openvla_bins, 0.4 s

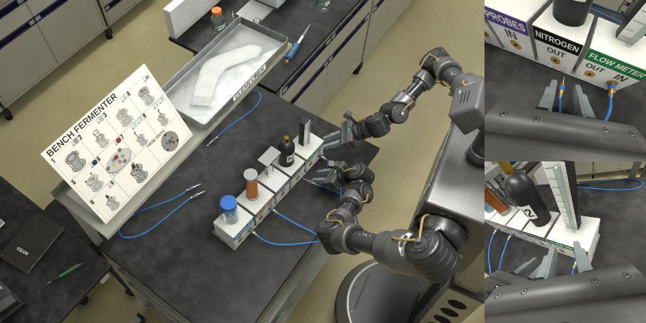R 327 -74 1834, -78 28 56, 14 -79 60, 31. L 296 59 1857, -62 6 79, 51 -73 45, 31. Base. Camera 1659, -7 -56 -83

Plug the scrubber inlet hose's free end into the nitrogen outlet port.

128 128 128 128 128 128 72 127 130 131 128 128 128 72 128 128 128
